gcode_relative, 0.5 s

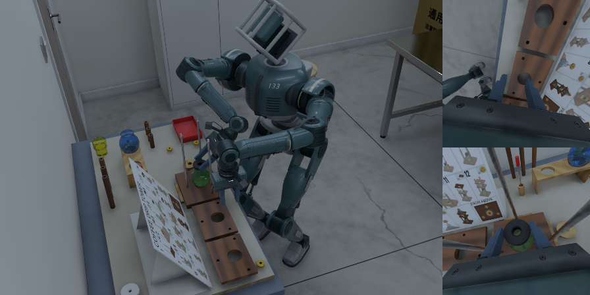R 497 -2 147, 66 -38 -65, -50 -87 0, 53. L 586 226 161, 0 0 -100, 87 -49 0, 39. Base. Camera 1401 987 1252, -57 -55 -61, -67 74 -5

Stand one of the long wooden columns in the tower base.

T1 G91 G1 X-6.9 Y3.6 Z5.6 A0.1 B-0.2 C0.0 S65.0
